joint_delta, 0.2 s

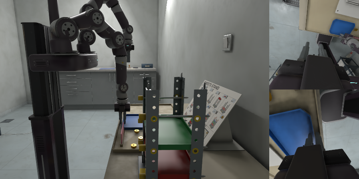R joints -41 67 46 66 19 1 112, 302 21 21, 0 0 -100, -100 0 0, 13. L joints 28 7 24 117 0 32 -27, 330 332 387, 0 0 -100, 1 -100 0, 34. Torso joints 924. Base. Camera 386 -1042 444, -1 98 -20, 100 0 -1

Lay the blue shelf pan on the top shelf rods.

R500499506494501499498500 L500501500499500501501500 B500500500
